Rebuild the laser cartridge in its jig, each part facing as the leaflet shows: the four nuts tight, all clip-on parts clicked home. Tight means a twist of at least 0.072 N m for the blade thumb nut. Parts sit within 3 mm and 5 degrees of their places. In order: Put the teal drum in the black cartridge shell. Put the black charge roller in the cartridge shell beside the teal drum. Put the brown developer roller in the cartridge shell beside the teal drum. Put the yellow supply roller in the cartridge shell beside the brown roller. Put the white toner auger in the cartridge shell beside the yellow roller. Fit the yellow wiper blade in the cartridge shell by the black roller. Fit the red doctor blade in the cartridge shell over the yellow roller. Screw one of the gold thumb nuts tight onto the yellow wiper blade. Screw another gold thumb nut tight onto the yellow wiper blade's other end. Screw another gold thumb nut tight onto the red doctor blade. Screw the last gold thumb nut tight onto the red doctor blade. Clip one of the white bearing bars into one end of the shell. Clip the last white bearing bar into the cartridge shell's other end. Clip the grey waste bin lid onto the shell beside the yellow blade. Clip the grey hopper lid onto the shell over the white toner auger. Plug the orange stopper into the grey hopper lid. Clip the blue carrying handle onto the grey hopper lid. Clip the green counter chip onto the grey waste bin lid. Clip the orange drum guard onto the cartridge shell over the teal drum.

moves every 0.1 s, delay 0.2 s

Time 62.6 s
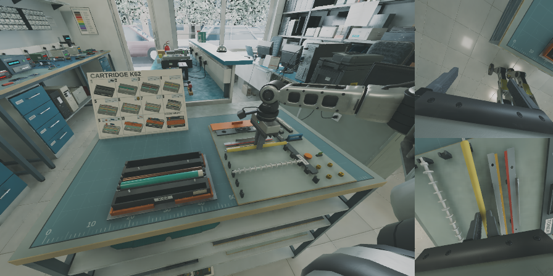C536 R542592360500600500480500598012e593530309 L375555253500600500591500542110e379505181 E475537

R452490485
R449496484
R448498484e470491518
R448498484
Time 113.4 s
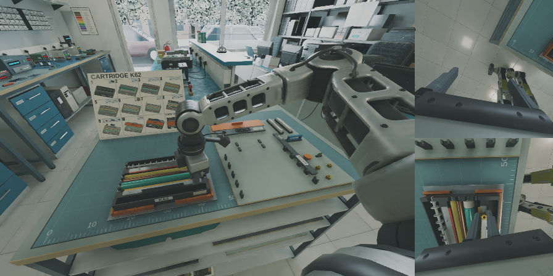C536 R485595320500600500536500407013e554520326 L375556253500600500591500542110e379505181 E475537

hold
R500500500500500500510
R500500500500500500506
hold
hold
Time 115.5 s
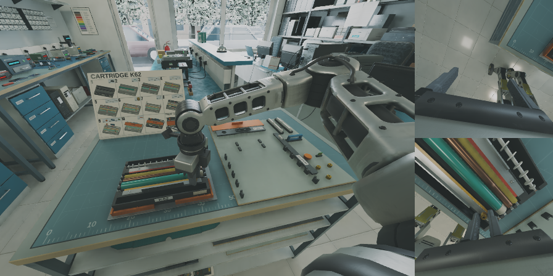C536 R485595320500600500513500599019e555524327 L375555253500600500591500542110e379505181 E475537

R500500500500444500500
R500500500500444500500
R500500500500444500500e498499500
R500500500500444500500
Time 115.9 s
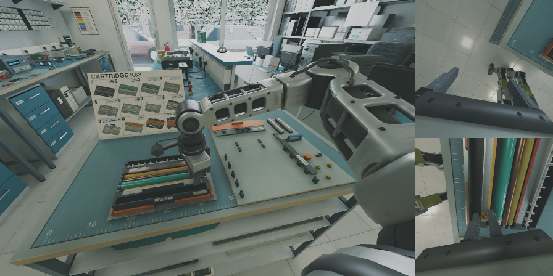C536 R485595320500600500435500576019e555525327 L374555253500600500591500542110e379505181 E475537

R500500500500445500500
R500500500500445500500
R500500500500444500500e500501500
R500500500500444500500
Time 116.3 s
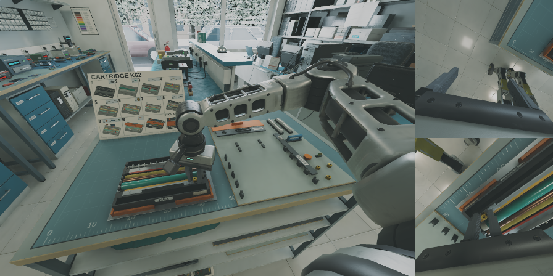C536 R485595320500600500400500503019e555526327 L375556253500600500591500542110e379505181 E475537

R500500500500445500500
R500500500500445500500e500500500
R500500500500444500500
R500500500500444500500
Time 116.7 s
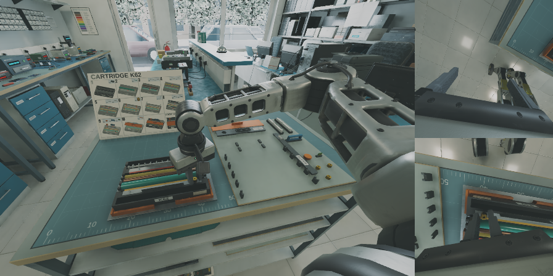C536 R485595320500600500431500428019e555526327 L375556253500600500591500542110e379505181 E475537

R500500500500448500500e500500500
R500500501500468500500
R500500500500488500500
hold
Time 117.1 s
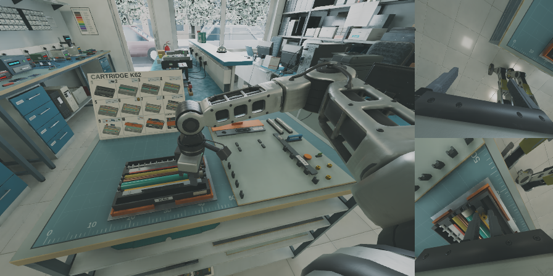C536 R485595320500600500493500400019e555526327 L374556253500600500591500542110e379505181 E475537

hold
R500500500500501500490
hold
hold
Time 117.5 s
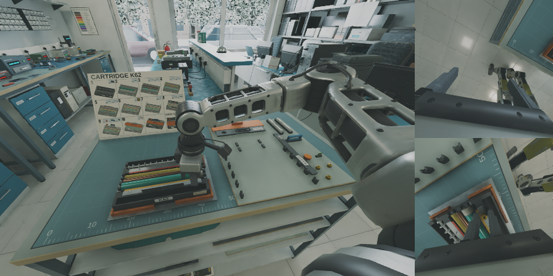C536 R485595320500600500495500400013e555526327 L375556253500600500591500542110e379505181 E475537

hold
R500500501500504500500
R500500501500523500500
R500500501500544500500
R500500501500554500500e500499500
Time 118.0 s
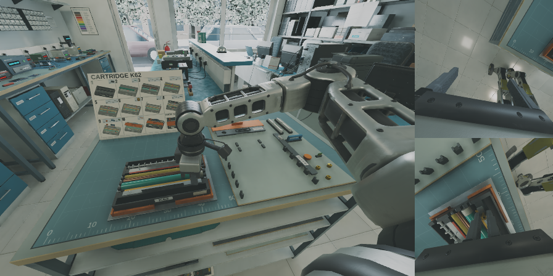C536 R485595320500600500488500401013e555527327 L375556253500600500591500542110e379505181 E475537

R500500501500556500500
R500500501501556500500e500497500
R500500501501555500500
R500500501500555500500e499495499
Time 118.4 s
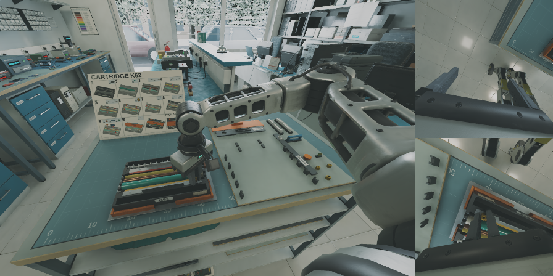C536 R485596320500600500420500439013e555527327 L375556253500600500591500542110e379505181 E475537

R500500501500556500500
R500500501500556499500
R500500501500556499500
R500500501500556500500e499497500
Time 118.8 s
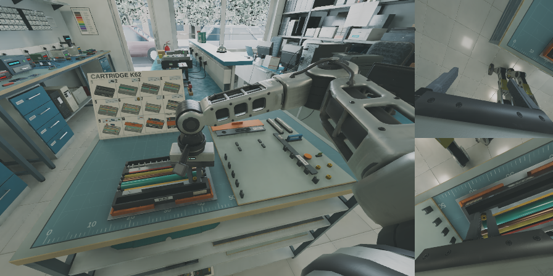C536 R485595320500600500402500518013e555525327 L375555253500600500591500542110e379505181 E475537

R501500501501555500500
R501500501501555499500
R501500501500556499500e499498500
R501500501500556500500
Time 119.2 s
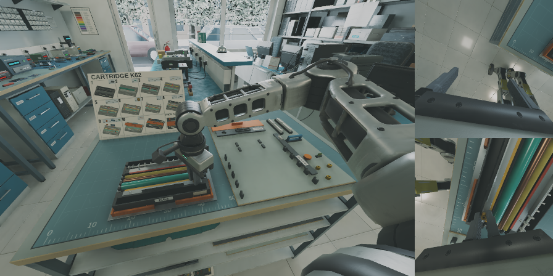C536 R484595320500600500447500585013e555525327 L375556253500600500591500542110e379505181 E475537

R501500501500556500500
R501500500500556500500e499495499
R501500500500556500500
R501500500500555500500
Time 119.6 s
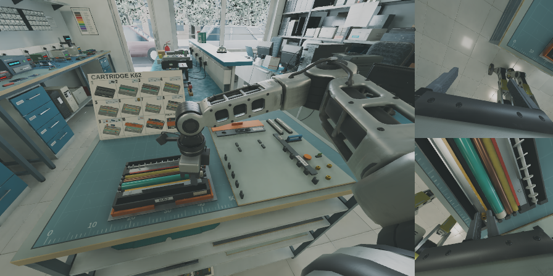C536 R484595320500600500529500596013e554524327 L375556253500600500591500542110e379506181 E475537

R501500500500555500500
R500500500500556500500e499497500
R500500500500556500500
R500500500500556500500
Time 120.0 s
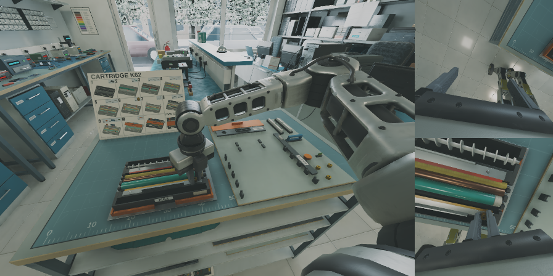C536 R485595320500600500590500543013e554523327 L375556253500600500591500542110e379505181 E475537

R500500500500556500500e498495499
R500500500500555500500
R500500500500555500500
R500500500500556500500
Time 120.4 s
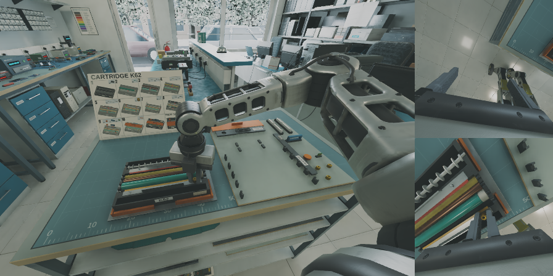C536 R485595320500600500592500462013e554521326 L375556253500600500591500542110e379505181 E475537

R500500500500552500500e500497500
R500500500500532500500
R500500500500512500500
hold
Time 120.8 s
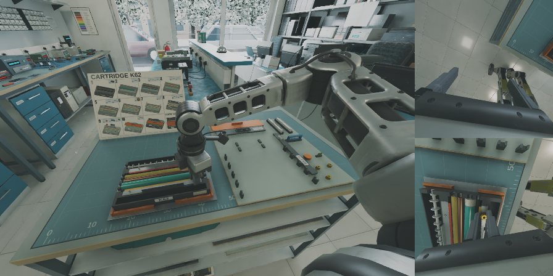C536 R485596320500600500540500408013e554521326 L374556253500600500591500542110e379505181 E475537

hold
R500500500500499500510
R500500500500499500506
R500500500500500500500
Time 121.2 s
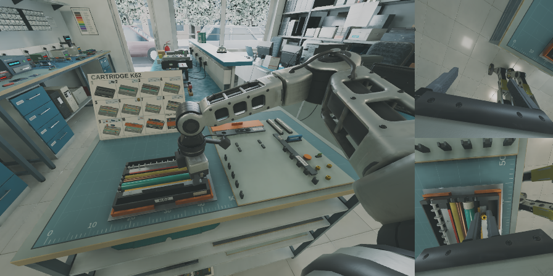C536 R485596320500600500535500406013e554521326 L375556253500600500591500542110e379506181 E475537

hold
R500500500500496500500
R500500500500478500500
R500500500500459500500
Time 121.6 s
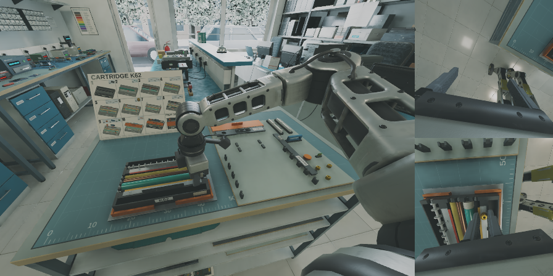C536 R485596320500600500536500407019e554521326 L375556253500600500591500542110e379506181 E475537

R500500500500450500500e501501500
R500500500500448500500
R500500500500448500500
R500500500500448500500e500501500
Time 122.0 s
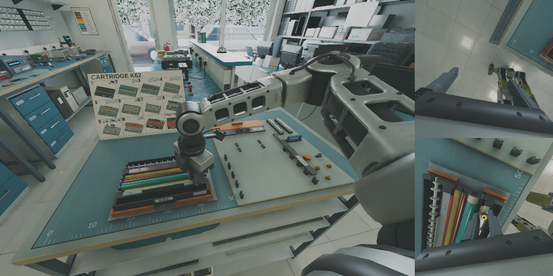C536 R485595320500600500583500444019e554522326 L375556253500600500591500542110e379505181 E475537

R500500500500448500500
R500500500500448500500
R500500500500448499500e500502501
R500500500500448500500
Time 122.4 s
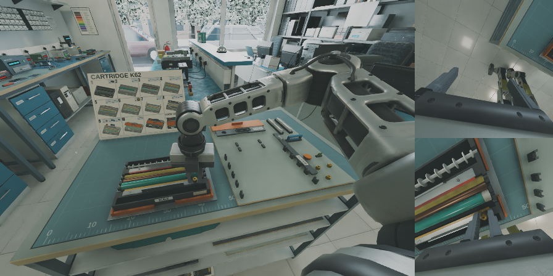C536 R485595320500600500598500519019e555523327 L375556253500600500591500542110e379505181 E475537

R500500500500448500500
R500501500500449500500e501501500
R500500500500449500500
R500499500500448500500
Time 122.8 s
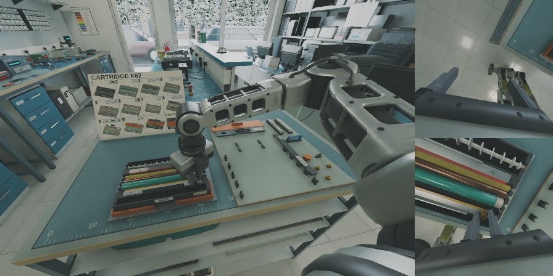C536 R485596320500600500556500583019e555524327 L375556253500600500591500542110e379506181 E475537

R500500500500448500500e500501500
R500500500500448500500
R500500500500448500500
R500500500500448500500e499500500
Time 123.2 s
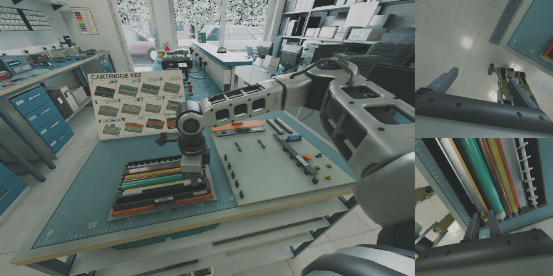C536 R485595320500600500482500598019e555525327 L375556253500600500591500542110e379505181 E475537

R500500500500448500500
R500500500500448500500
R500500500500448500500
R500500501500448500500e499500500
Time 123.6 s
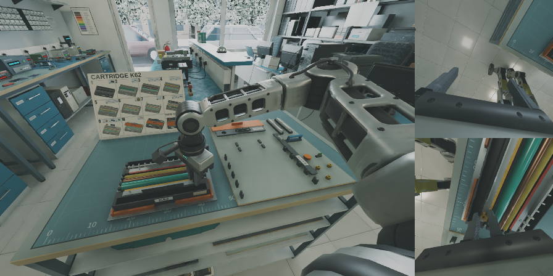C536 R485595320500600500418500557019e555525327 L375556253500600500591500542110e379505181 E475537

R500500500500448500500
R500500500500448500500
R500500500500448500500e500500500
R500500500500448500500
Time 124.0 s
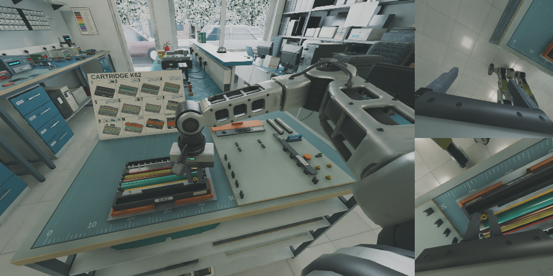C536 R485595320500600500402500482019e555526327 L375556253500600500591500542110e379505181 E475537

R500500500500448500500
R500500500500448500500e500500500
R500500500500448500500
R500500500500452500500
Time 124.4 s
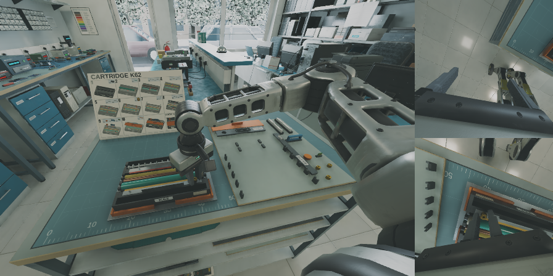C536 R485595320501600500443500418019e555526327 L375556253500600500591500542110e379505181 E475537

R500501500500470500500
hold
hold
R500499500499500500500
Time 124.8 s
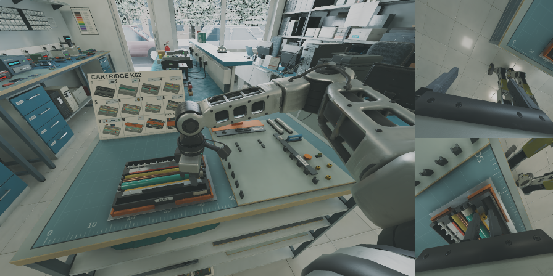C536 R485595320501600500495500400019e555527327 L375556253500600500591500542110e379505181 E475537

hold
R500500500500500500500
R500501500501500500490
hold
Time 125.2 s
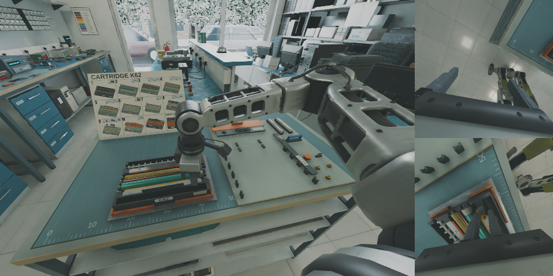C536 R485595320501600500495500400019e555527327 L375556253500600500591500542110e379505181 E475537

hold
hold
R500500501500504500500
R500500501500522500500
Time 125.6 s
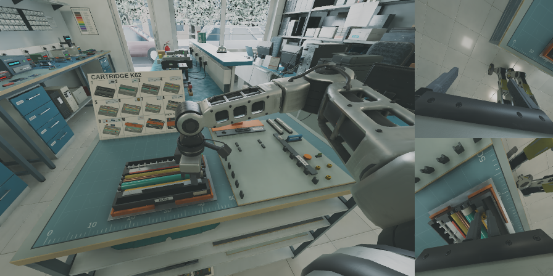C536 R485595320501600500495500400013e555527327 L375556253500600500591500542110e379505181 E475537

R500500501500541500500e501498500
R500500500500550500500
R500500501500552500500e501497500
R500500501500552500500
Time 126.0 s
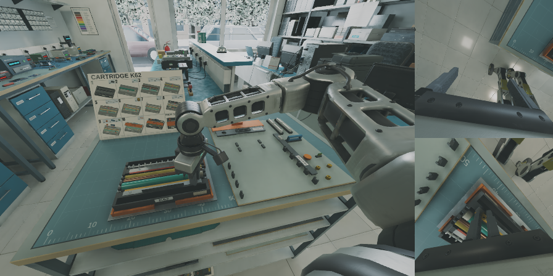C536 R485596320500600500447500415013e555527327 L375556253500600500591500542110e379505181 E475537

R500500501501552500500
R500500501501552500500e498496499
R500500501500552500500
R500500501500552500500
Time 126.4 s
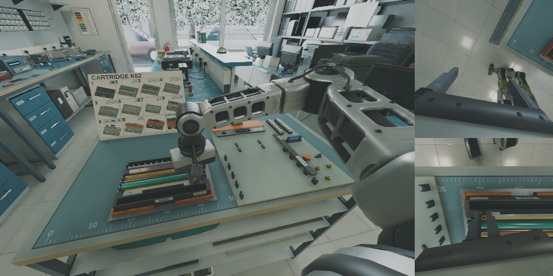C535 R485595320500600500403500477013e555526327 L375556253500600500591500542110e379505181 E475537

R500500501500552500500
R500500501501552500500e499496500
R500500501500552499500
R500500501500552500500
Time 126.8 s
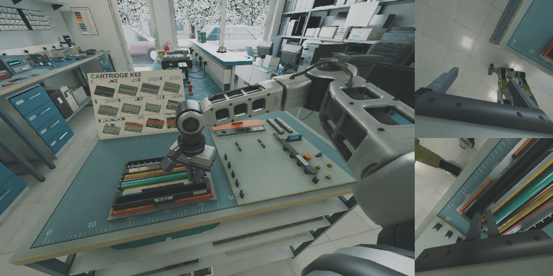C536 R485595320500600500415500553013e555525327 L374556253500600500591500542110e379505181 E475537

R500500501500552500500e500498500
R500500501500552500500
R500500501500552500500
R500500501500552499500e499498500
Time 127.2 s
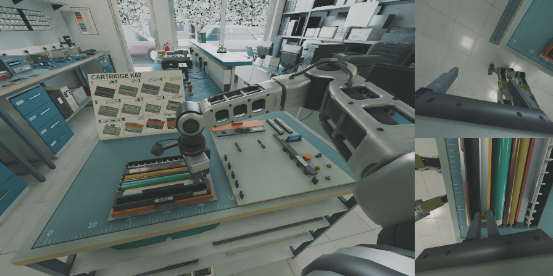C536 R484596320500600500477500597013e555525327 L374556253500600500591500542110e379506181 E475537

R500500500500552499500
R500500500501552500500e499495499
R500500500501552500500
R500500500500552500500
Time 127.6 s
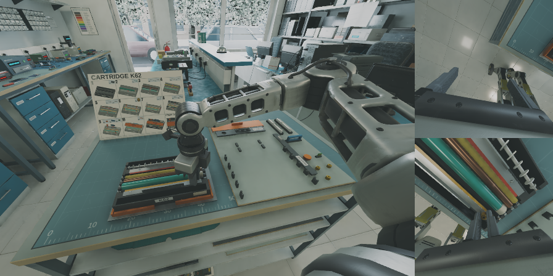C536 R485595320500600500552500585013e554524327 L375556253500600500591500542110e379505181 E475537

R500500500500552500500e500497500
R500500500500552500500
R500500500500552500500
R500500500500551500500e499496499
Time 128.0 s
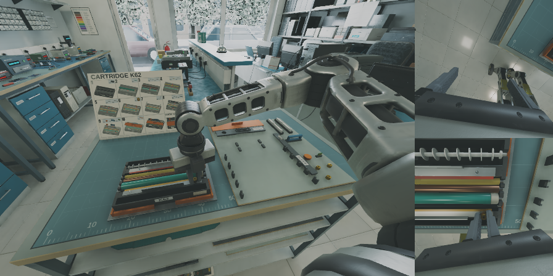C536 R485596320500600500597500524013e554523327 L374556253500600500591500542110e379505181 E475537

R500500500500551500500
R500500500500552500500
R500500500500552500500
R500500500501552500500e499497500
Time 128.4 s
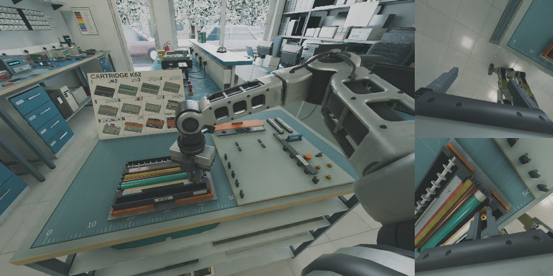C536 R485595320500600500586500449013e554521326 L375555253500600500591500542110e379505181 E475537

R500500500501549500500
R500500500500530500500
R500500500500511500500
hold
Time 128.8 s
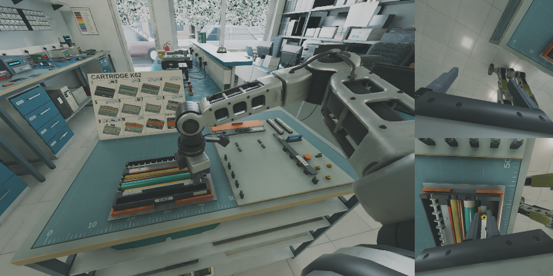C536 R485595320500600500538500407013e554521326 L374556253500600500591500542110e379505181 E475537

hold
R500500500500499500510
R500500500500499500506
R500500500500500500500
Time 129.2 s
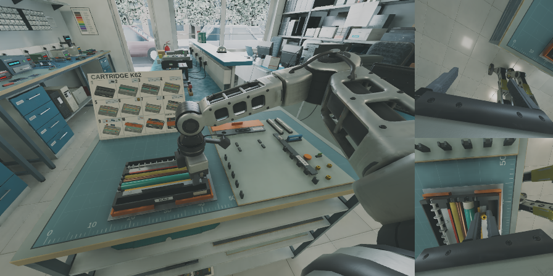C536 R485595320500600500536500407023e554521326 L375556253500600500591500542110e379505181 E475537

hold
R500500500500497500500
R500500500500478500500e501499500
R500500500500459500500
